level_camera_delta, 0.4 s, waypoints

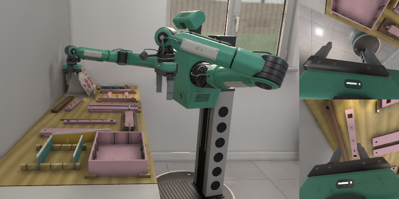R -498 358 1738, 1 100 -1, 100 -1 -4, 52. L 64 233 996, 1 100 0, -28 0 96, 110. Base. Camera 506, 1 25 97, 100 -4 0

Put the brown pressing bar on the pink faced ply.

R443499469500495501500 L500500499500500501500 B500500499
